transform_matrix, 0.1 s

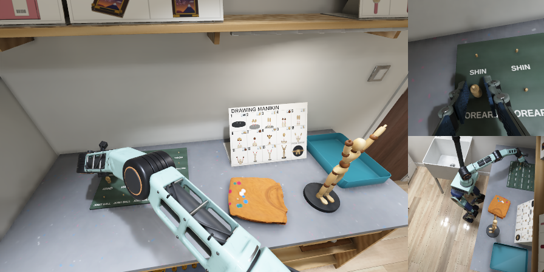R 583 623 819, 62 23 -75, 34 -94 -1, 29. Base. Head 3 39. Camera 6 139 1493, 78 4 -63, 5 -100 0
matrix: 0.706 0.339 0.622 0.583 0.250 -0.941 0.229 0.623 0.663 -0.006 -0.749 0.819; gripper: 0.029
base: 0.000 0.000 0.000
head: 0.050 0.680

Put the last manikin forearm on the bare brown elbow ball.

matrix: 0.703 0.340 0.624 0.583 0.251 -0.940 0.229 0.623 0.665 -0.004 -0.747 0.819; gripper: 0.001
head: 0.052 0.680
